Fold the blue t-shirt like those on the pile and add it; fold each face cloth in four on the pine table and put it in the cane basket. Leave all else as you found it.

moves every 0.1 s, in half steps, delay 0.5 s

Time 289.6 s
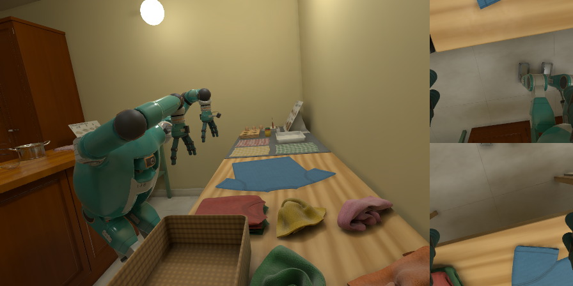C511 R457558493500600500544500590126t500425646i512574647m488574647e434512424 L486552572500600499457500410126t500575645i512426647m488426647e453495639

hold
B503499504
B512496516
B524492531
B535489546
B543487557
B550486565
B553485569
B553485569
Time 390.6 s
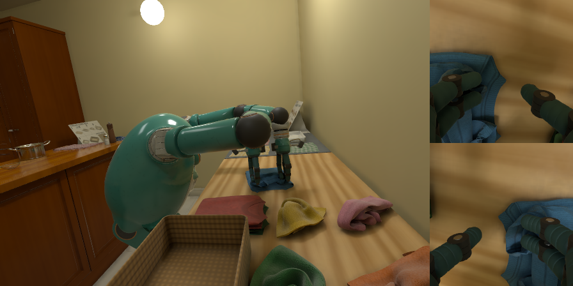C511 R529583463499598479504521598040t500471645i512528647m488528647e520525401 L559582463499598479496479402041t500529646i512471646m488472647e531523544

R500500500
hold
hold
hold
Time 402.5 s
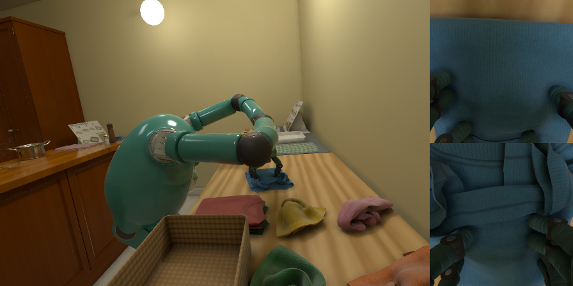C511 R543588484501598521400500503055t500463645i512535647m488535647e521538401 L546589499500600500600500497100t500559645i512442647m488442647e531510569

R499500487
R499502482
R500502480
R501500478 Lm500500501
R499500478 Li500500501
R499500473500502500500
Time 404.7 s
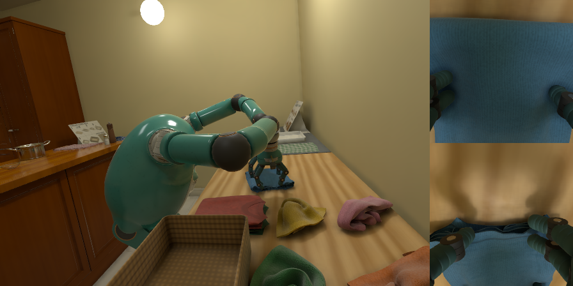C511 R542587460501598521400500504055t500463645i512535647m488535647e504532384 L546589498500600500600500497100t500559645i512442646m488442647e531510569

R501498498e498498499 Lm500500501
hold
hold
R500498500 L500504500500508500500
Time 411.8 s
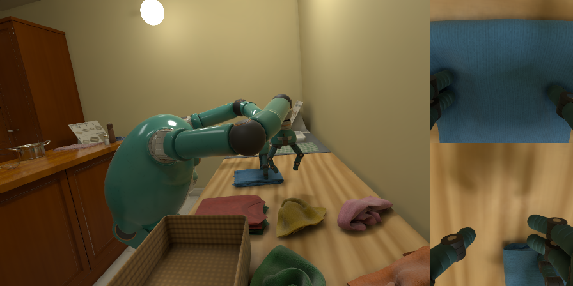C511 R556573458500600500401500515051t500465645i512534647m488534647e517528396 L546586499500600501485501401088t500553646i512448647m488448647e533516571

R498504510 L507492510500470500500t500491500i500503500m500504500e495486511
R498504510 L509494513500468500500t500495499i500504499m500505499
R498504510 L509492515500466500500t500483497i500516497m500516497
R498506510 L511494520500464500500t500499500i500501500m500501500
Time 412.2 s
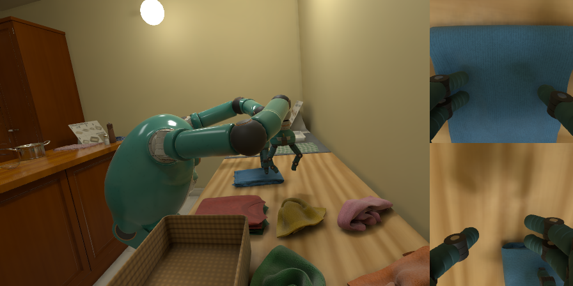C511 R555573459500600500401500516049t500467645i512533646m488532647e517528397 L547580499500600500488500401067t500546646i512462647m488462647e532513571

R498506510 L512494523500464500500t500488498i500506499m500506499
R497508512 L512496523500464500500t500504501i500493501m500492501
R498508514 L513496521500464500500m500494501
R498508514e507494510 L513496521500464500500i500494501
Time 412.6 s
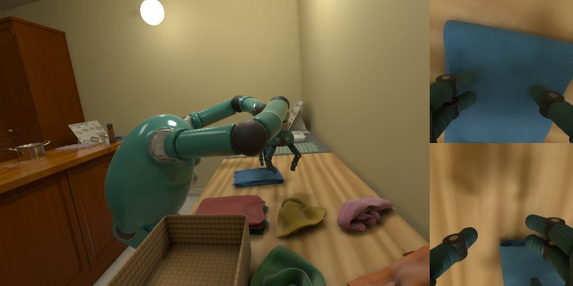C511 R555574461500600500401500516049t500466645i512533646m488533647e518529398 L549579501500600500511500401052t500537645i512468646m488468646e531511574

R498508514e507496510 L513498519500462500500
R497506516 L510498516499464502500
R496508518499500502500 L509500513501464503500
R498508519500500504500 L508502510503464503500
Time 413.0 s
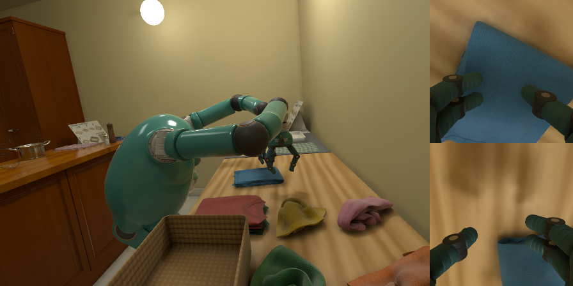C511 R554575464500600500401500516049t500466645i512533646m488533647e520530399 L551577506500600500538500407042t500530645i512471646m488471646e530510578

R500508520500500504500 L510502507503464503500
R501508522500500504500 L511502505503466503500e498492495
R502508525500500504500 L509506504503468503500
R501508527502500505500 L510506502502468505500
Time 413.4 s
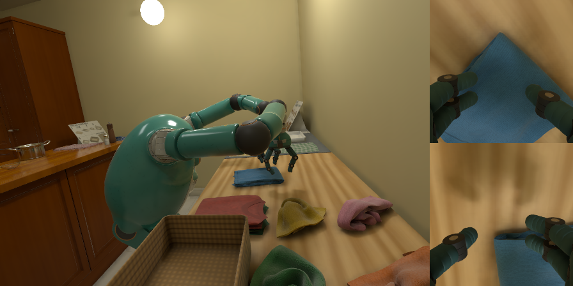C511 R554577467500600500401500516049t500466645i512533646m488533647e522530402 L554577510500600499562500422050t500534645i512467646m488467647e530509580

R501508527502500505500 L512508503502470505500
R501508527 L512510503503472503500
R504506526501500503500 L511510500503472503500
R504506526500500504500 L509508500503474503500
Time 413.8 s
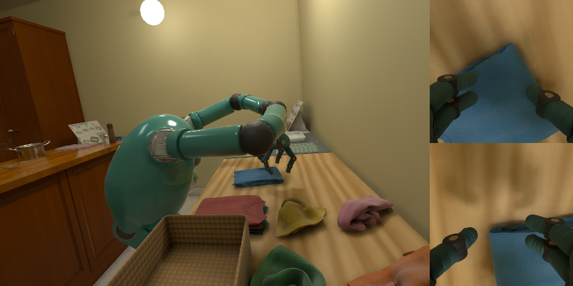C511 R554579472497600500401497516049t500466645i512533646m488533647e525531406 L556577511497600501581503441050t500534645i512467646m488467647e530508579

R503506523 L507508499503478503500
R502506521501500503500 L507508499501480503500
R502504521 L507508499501482503500
R501504518501500503500 L507506499501484503500
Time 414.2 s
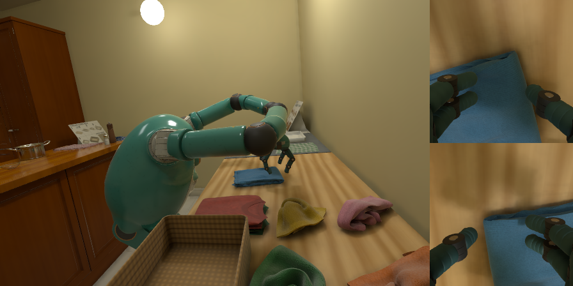C511 R554581478493600501401493516049t500466645i512533646m488533647e528533411 L558579512493600501592506461050t500534645i512467646m488467647e530510578

R502502510 L503504499502490501500
R501502503
L500500500500500500500
hold
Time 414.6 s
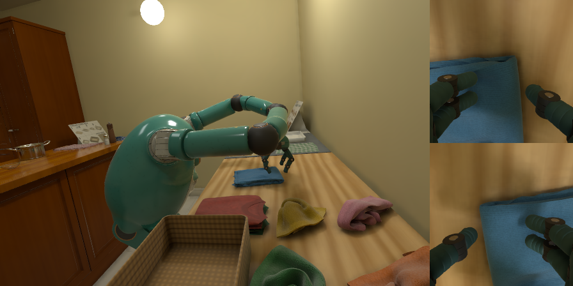C511 R554582483490600501402490516049t500466645i512533646m488533647e530534416 L560581512491600501597509478050t500534645i512467646m488467647e531511576

hold
R504506495500496500500 L496504498500498500500
R506514492502494501500 L493510497500494500500
R506522492502494501500 L495518498500492500500
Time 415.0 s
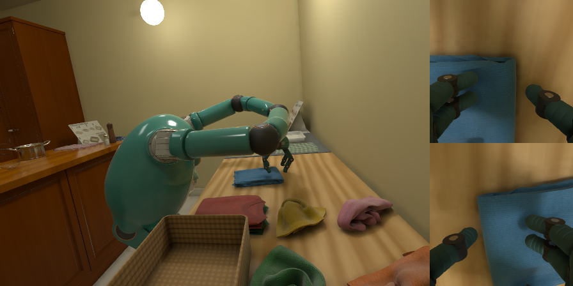C511 R554582485490599501402489516049t500466645i512533646m488533647e530534417 L560582511490599501598510484050t500534645i512467646m488467647e531511575

R504526495501494498500 L496522498502492501500
R503526497 L496522498
R501520498500498500500 L498518499500498500500
R500510500 L500512500
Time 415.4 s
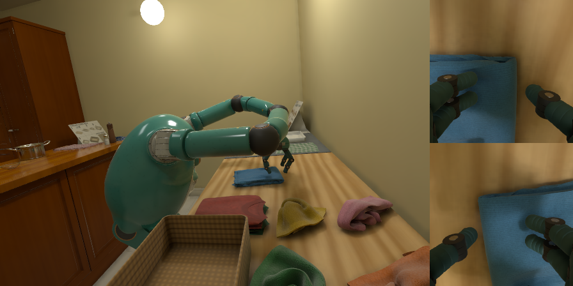C511 R555584484489599501401489513049t500466645i512533646m488533647e530535416 L560583511490599501598510486050t500534645i512467646m488467647e531511576

hold
hold
hold
R500502500
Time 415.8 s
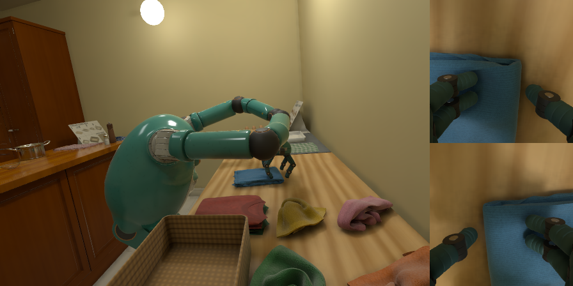C511 R556589483490599501401490510049t500466645i512533646m488533647e530538416 L559587511489599501599511490050t500534645i512467646m488467647e532513575

R500504500 L500504500
R500506500 L498506499
R499506502 L498506499
R497506501 L500504500
R498506499 L500504500
R501506498 L500504500
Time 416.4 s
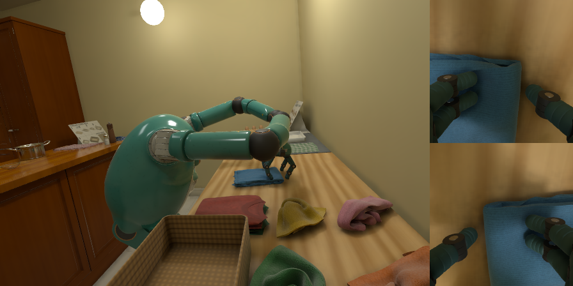C511 R556590483490599502401489510049t500466645i512533646m488533647e530538416 L559588511489599501599511490050t500534645i512467646m488467647e532514575

L500504500
R500504500 L500506500
hold
R500504500
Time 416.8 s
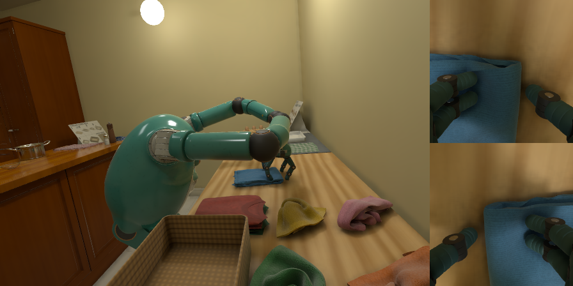C511 R555591483490599502401489510049t500466645i512533646m488533647e530539416 L559589511489599501599511490050t500534645i512467646m488467647e532514575

Li500500501
R500506500i500501500 L499504502
Ri500501501
L500504500
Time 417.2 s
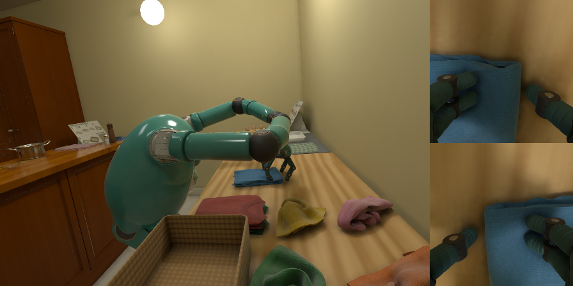C511 R555591483489599502401489510049t500466645i512533646m488533646e530539416 L559589511489599501599511490050t500534645i512467646m488467647e532515575

Ri500501501
hold
Rt500499501
Ri500502501
Rt500503500i500497500m500497500 Lt500497500i500504500m500503500
Rt500505500i500495500m500495500 Lt500495500i500506500m500505500
R500504500t500505500i500495500
Rt500505500i500495500m500495500 Lt500495500i500506500m500505500
Rt500505500i500495500m500495500 Lt500495500i500506500m500505500
Rt500505500i500495500m500495500 Lt500495500m500505500
Rt500505500i500495500m500495500 L502506501t500495500i500506499m500505500
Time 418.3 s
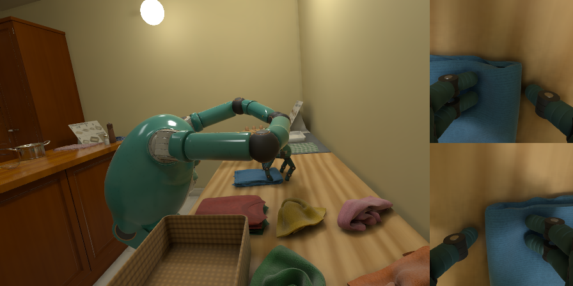C511 R555591483489599502401489510046t500468645i512532647m488532646e530539416 L559590511489599501599511490046t500532645i512469647m488469646e532515575

Rt500505500i500495500m500495500 Lt500495500i500506499m500505500
Rt500505500i500495500m500495500 Lt500495500i500506500m500505500
R503506499t500505500i500495500m500495500 Lt500495500m500505500
Rt500505500i500495500m500495500 Lt500495500i500505500m500505500
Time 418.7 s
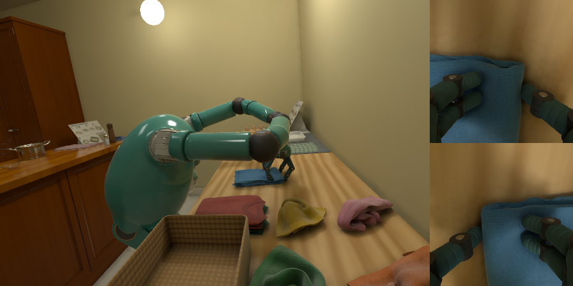C511 R555591483489599502401489510036t500474646i512528647m488528647e530539416 L558589511489599501599511490037t500526645i512472647m488473647e532515575

Rt500505500i500495500m500495500 Lt500495500i500506500m500505500
Rt500505500i500495500m500495500 L504504502t500495500i500506500m500506500
Rt500505500i500495500m500494500 Lt500495500i500506500
R503506499t500505500i500494500m500494500 Lt500495500i500507499m500506499
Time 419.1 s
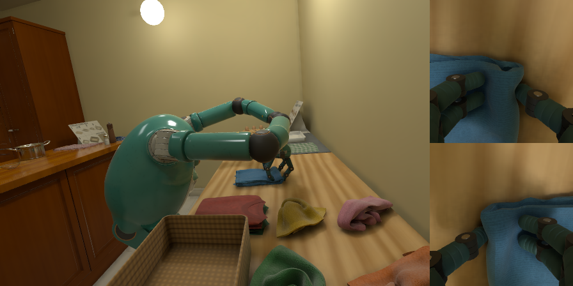C511 R555591483489599502401489510027t500480646i512525647m488525647e530539416 L558589511489599501599511490028t500521645i512476647m488476647e532515575

Rt500505500m500494500 Lt500495500i500507499m500506499
R503506499t500506500i500494500m500494500 Lt500495500m500506500
Rt500506499i500494499m500493499 Lt500494500i500507500
R503506499t500506499i500493499m500493499 Lt500494500m500506500
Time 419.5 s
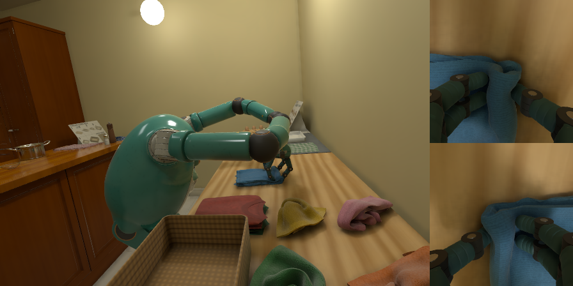C511 R555591484489599502401489510019t500486646i512522647m488522647e530539416 L558589511489599501599511490020t500516646i512479647m488479647e532515575

Rt500507499i500498499m500497499 Lt500493499i500502499m500507499
Rt500511495i500490497m500490497 Lt500493497i500507498m500506498
R501506498t500522487i500481492m500480492 Lt500481490i500517493m500516493
Rt500530479i500472488m500472487 L502506501t500472482i500526489m500525489
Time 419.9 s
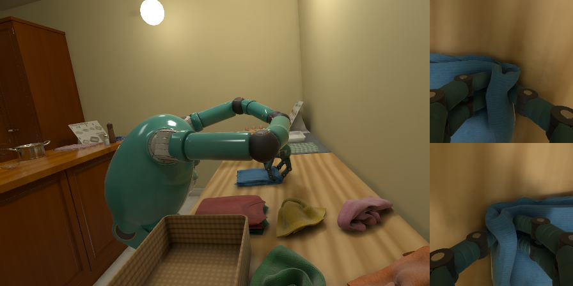C511 R555591484489599502401489510011t500490646i512519647m488519648e530539416 L558589511489599501599511490013t500512646i512482647m488482648e532515575

Rt500527481i500474488 Lt500469479i500529487m500527487
R503504497
Li500527488
R503506499
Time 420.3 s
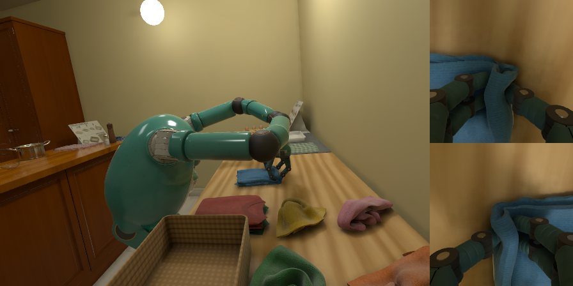C511 R555591484489599502401489510004t500495644i512516646m488517647e530539416 L558589511489599501599511490007t500508646i512483647m488484647e532515575

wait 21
R498494499499500497500 L499492502499500497500
R496480500500500496500 L497478503500500496500
R495466502498500495500 L493466506501500494500
R492458503498500495500 L491458505499498493500
R491452505499498493500 L489452504499498493500
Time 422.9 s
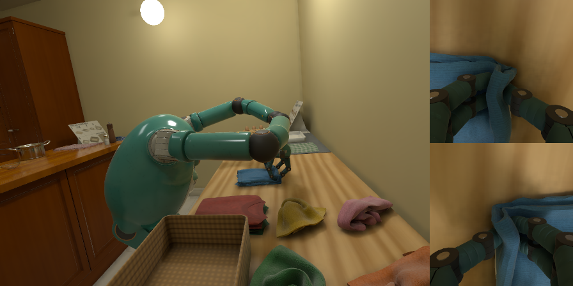C511 R555591484489599502401489510002t500496644i512515646m488516646e530539416 L558589511489599501599511490004t500506645i512485647m488485646e532515575

R491448505499498493500 L489448506499498493500
R490444507499498493500 L489444506500498491500
R490440507498498490500e499458506 L490440508500498491500
R491438509499498488500e496442505 L489438510500498489500e489476510
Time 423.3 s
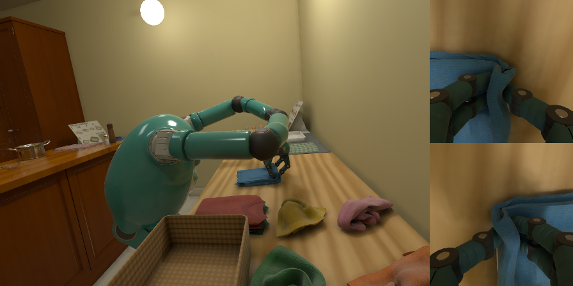C511 R554586484492600501401492510002t500496644i512515646m488516646e530536416 L557584511493600501599508490004t500507645i512486647m488485646e530510578

R493436510500496489500e495442506 L488436512499496488500e476460520
R495436511500496491500i500476489e494446508 L492438514499496488500
R496432514499496488500e491440509 L494432513499496488500
R499436513499496488500e492450512 L497436512500496489500
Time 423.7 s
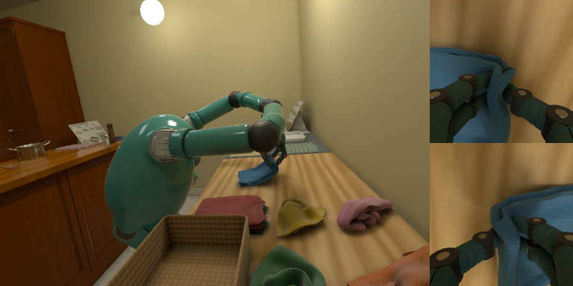C511 R553574485498600500400498508002t500496644i512515646m488516646e530529416 L555572513499600500600501492004t500507645i512486647m488486646e527502582

R502436510500496489500e492458512 L502438510500496489500
R505438509500496489500e487450509 L505438509500496489500
R507440508499496488500e485448509 L506440507500496489500
R510444507499496488500e491462511 L507446508500496489500e489486504
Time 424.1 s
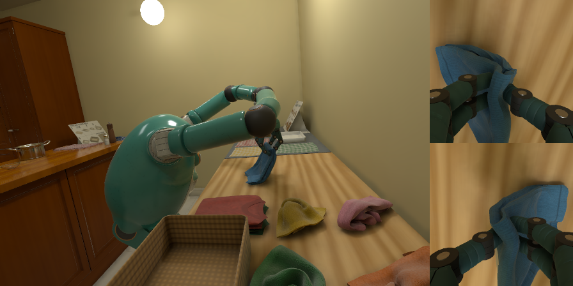C511 R552559487507600500400507506002t500496644i512515646m488516646e528516418 L553557515508600499600492494004t500507645i512486646m488486646e521493586

R513450506500496491500e492472512 L510450507500496489500e498498505
R515456507500496491500e491470511 L510456507500496491500
R515458507500496491500e485464509 L511458505500496491500
R511462505501496492500e488470508 L511462505499496493500
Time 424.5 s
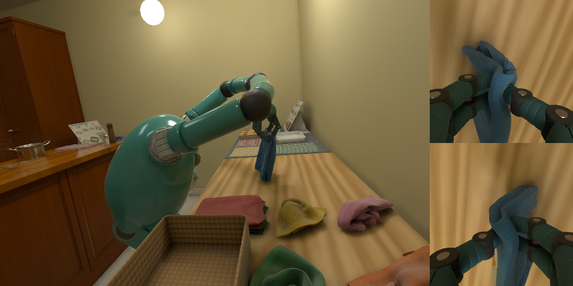C511 R553545490515599500401515503002t500496644i512515646m488516646e526505420 L553544517516599500599484497003t500507645i512486646m488486646e517487587

R510468502501498494500 L507468503501498494500
R508482501 L505482502
hold
hold
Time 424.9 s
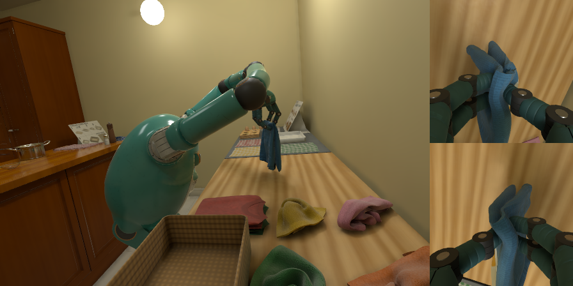C511 R556533491523597500403523499002t500496644i512515646m488515646e524498423 L556532519524597500597476501003t500507645i512487646m488486646e516486588

hold
hold
hold
hold
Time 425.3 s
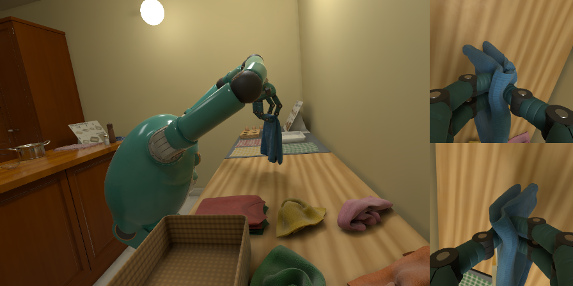C511 R558529492526597500403526498002t500496644i512515646m488515646e523496424 L557527519526596501596474502003t500507645i512487646m488486646e515484588

hold
hold
hold
hold
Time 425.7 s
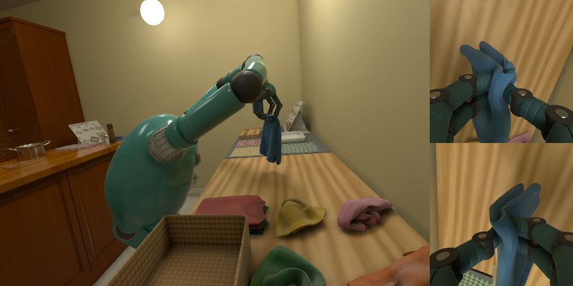C511 R558529492526597500403526498002t500496644i512515646m488515646e523496424 L557527519526596501596474501003t500507645i512487646m488486646e515484588

hold
B497497499
B494493497
B490488496
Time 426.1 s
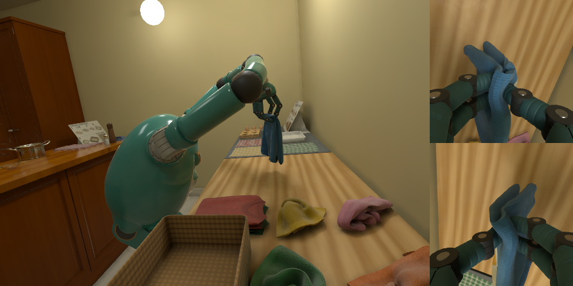C511 R558529492526597500403526498002t500496644i512515646m488515646e523496424 L557527519526596501596474501003t500507645i512487646m488486646e515484588

B487484494
B484480493
B481476491
B478473490
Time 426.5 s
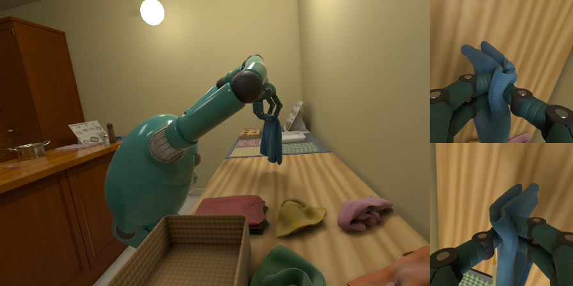C511 R557529491526597500403526499002t500496644i512515646m488515646e521496422 L557527519526597501597474501003t500507645i512487646m488486646e514484586

B475470489
B473468489
B472466488
B471465487
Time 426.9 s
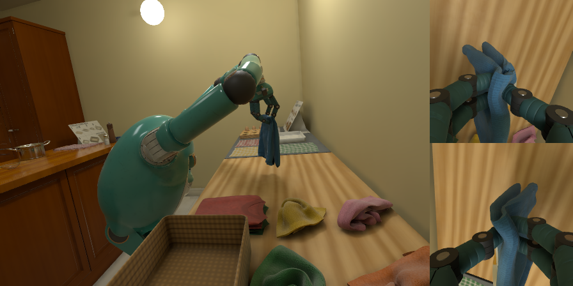C511 R551529481526597500403526501002t500496644i512515646m488515646e513496412 L551527508526597500597474499003t500507645i512487646m488486646e509484575

B470464487
B470464487
B470464487
B471464487
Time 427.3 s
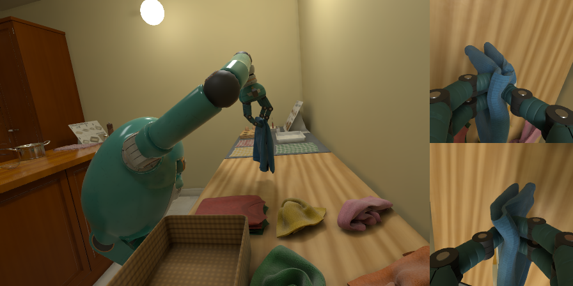C511 R538529463526597499403526504002t500496644i512515646m488515646e498496395 L539527490526596499596474496003t500507645i512487646m488486646e499484558

B472465487
B473467488
R500500500 B474470489
B477472490
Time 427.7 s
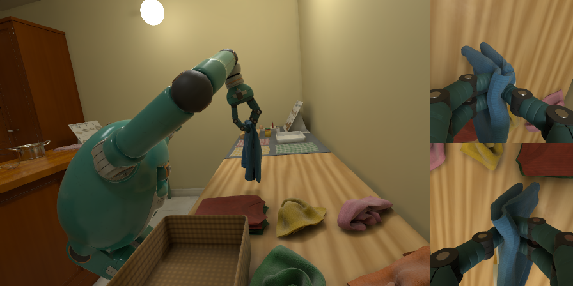C511 R523529442526597498404526508002t500496644i512515646m488515646e480496376 L525527470526596498596474492003t500507645i512487646m488486646e488484539

B480475491
B482479492
B485483493
B489486495
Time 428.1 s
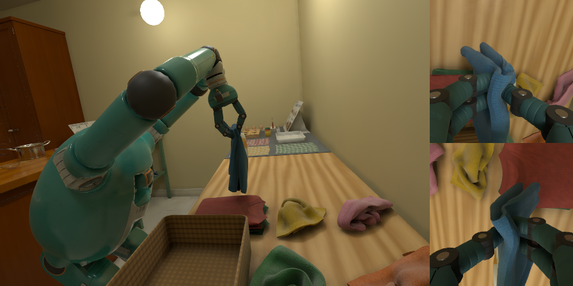C511 R508529423526597497404526511002t500495644i512515646m488515646e463496359 L512527451526596497596474488003t500507645i512487646m488486646e477484522

B493490497
B496495498
hold
hold
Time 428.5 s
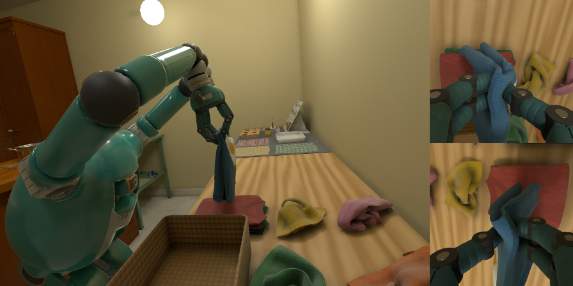C511 R497529410525597496404526514002t500496644i512515646m488515646e451496348 L501527438526596497595474486003t500507645i512487646m488486646e470484511

hold
hold
hold
hold
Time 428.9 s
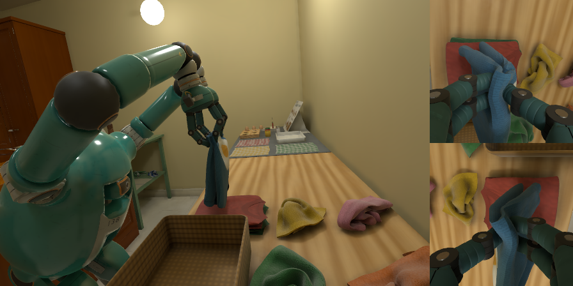C511 R494529406525597496405526515002t500496644i512515646m488515646e448496345 L498527433526596496595474485003t500507645i512487646m488486646e468484508

hold
hold
hold
hold
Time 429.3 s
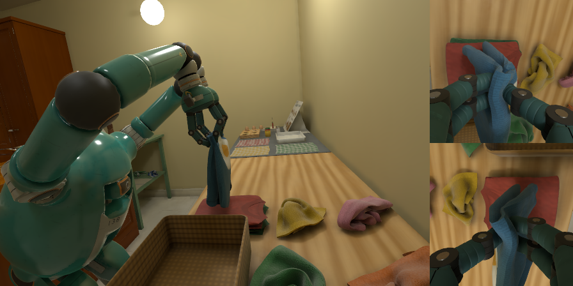C511 R494529406525597496405526515002t500496644i512515646m488515646e448496345 L498527434526596496595474485003t500507645i512487646m488486646e468484508

hold
hold
hold
hold
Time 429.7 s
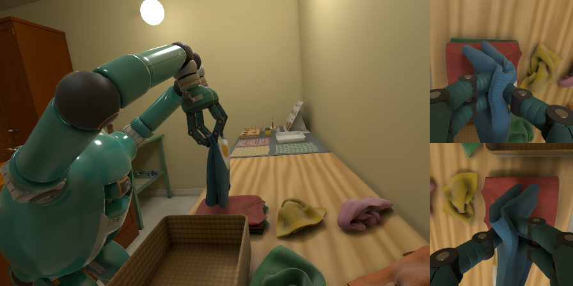C511 R494529406525597496405526515002t500496644i512515646m488515646e448496345 L498527434526596496595474485003t500507645i512487646m488486646e468484508

R508500497 L508500497
R515500496 L515500496
R520500494 L520500494
R522500495 L522500495
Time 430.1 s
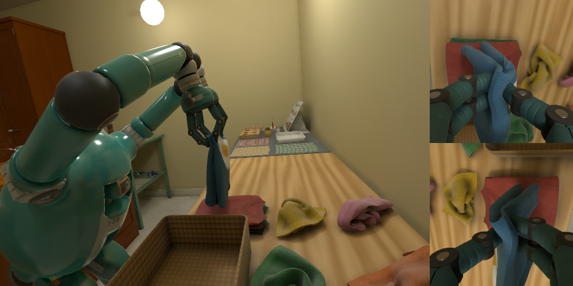C511 R494529406525597496405526515002t500496644i512515646m488515646e448496345 L498527434526596496595474485003t500507645i512487646m488486646e468484508

R522500495 L525500494
R523500493 L525502494
R525500494 L525502494
R527500493 L527500493
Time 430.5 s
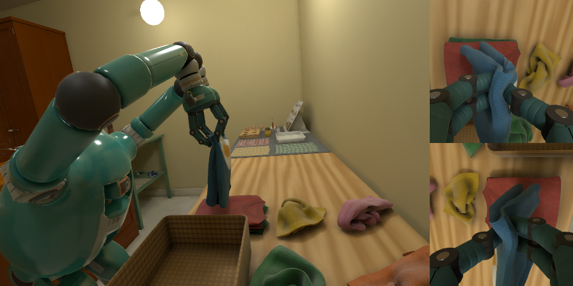C511 R496529406525597496404526515002t500496644i512515646m488515646e449496346 L500527433526597496595474485003t500507645i512487646m488486646e469485507

R529500493 L530500492
R529500493 L532500492
R532502492501502498500 L532500492500502500500
R533500491 L532502492
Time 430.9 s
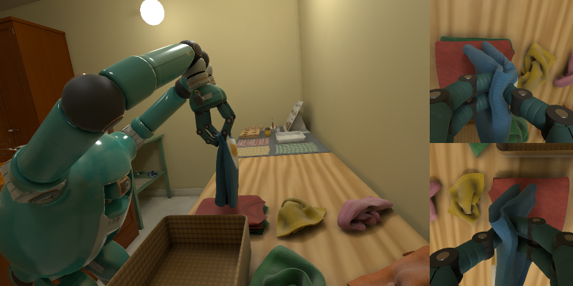C511 R501529404525597496404525515002t500496644i512515646m488515646e450497347 L506527432526597496595474485003t500507645i512487646m488486646e470486504

R532500492 L535502491
R534500493 L536500492
R536502492e508498517 L536502492
R538502493e507498519 L538504493
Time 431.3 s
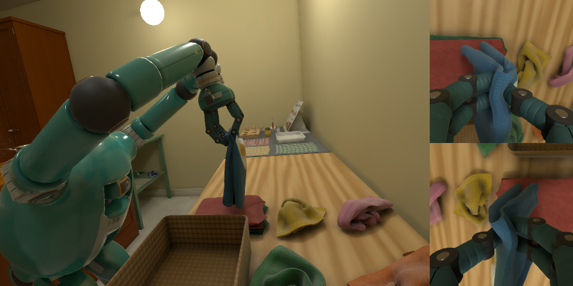C511 R508529403525597496404525515002t500496644i512515646m488515646e452498349 L512527430526597496595474485003t500507645i512487646m488486646e471488500

R543504493e510502522 L543506493498500499500
R546510490 L547510493
R548514491 L548514491
R547516493 L546518490
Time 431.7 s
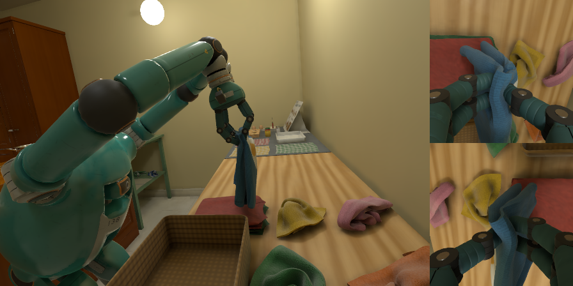C511 R515530401525597496405526516002t500496644i512515646m488515646e454499353 L520527428525597496595474484003t500507645i512487646m488486646e473490495

R540518494 L541518492
R533520495 L533520495
R519522497 L519522497
R504524500499500497500 L504524500500500496500
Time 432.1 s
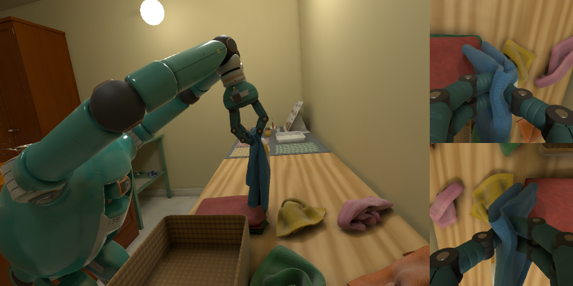C511 R525531399525597496405526516002t500496644i512515646m488515646e457500358 L530529427525597496595474484003t500507645i512487646m488486646e474494488

R488526501499500493500 L488526503501500494500
R474528504499500493500 L473528506499500493500
R464524506499500493500 L464524506497500492500
R462520507500502491500e482498457 L462518507497500492500
